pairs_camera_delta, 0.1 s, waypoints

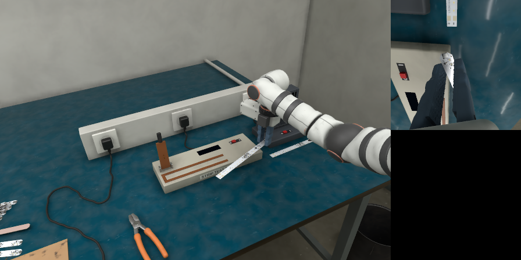R 233 36 921, 4 82 57, 69 39 -61, 17. Camera 637, -7 -83 -55

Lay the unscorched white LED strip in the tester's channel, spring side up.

position x=-81 y=-7 z=-16 rotation rx=+2.2 ry=+12.7 rz=+9.2 grip=-7
